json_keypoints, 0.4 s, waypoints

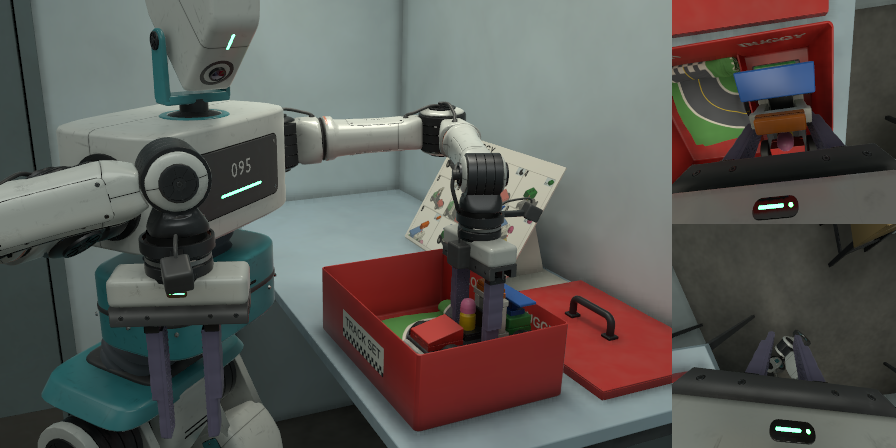R 311 -331 965, 0 0 -100, -85 -52 0, 36. L 458 165 874, 1 0 -100, 77 -64 1, 71. Base. Camera 736 -811 1375, -45 84 -30, 88 47 -1
{"right": {"points": [311.1, -330.6, 1085.3, 334.5, -316.3, 965.2, 287.1, -345.3, 965.4]}, "left": {"points": [457.3, 165.0, 993.9, 493.6, 135.7, 874.3, 423.0, 193.8, 873.6]}, "base": [0.0, 0.0, 0.000]}

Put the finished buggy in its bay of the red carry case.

{"right": {"points": [310.8, -330.6, 1085.4, 334.2, -316.3, 965.3, 286.9, -345.3, 965.5]}, "left": {"points": [457.0, 165.2, 940.7, 489.6, 139.0, 821.1, 426.8, 190.7, 820.3]}}
